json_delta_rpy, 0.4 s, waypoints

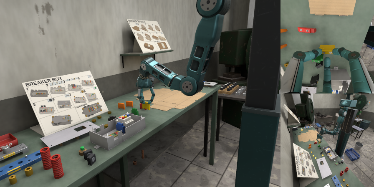R 473 -57 83, 0 0 -100, -85 52 0, 24, tips 0 -25 152, 22 13 152, -10 6 147. Base. Camera -150 811 433, 58 -77 -27, -81 -59 -6

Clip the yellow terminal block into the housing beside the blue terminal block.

{"arm": {"position": {"x": 1.1, "y": 4.9, "z": 17.6}, "rotation": {"roll": 0.0, "pitch": 0.1, "yaw": 0.0}, "grip": 0.07, "thumb": {"thumb_x": 0.0, "thumb_y": 10.2, "thumb_z": -3.8}, "index": {"index_x": -12.1, "index_y": -7.1, "index_z": -5.1}, "middle": {"middle_x": 0.3, "middle_y": 0.3, "middle_z": 0.0}}}
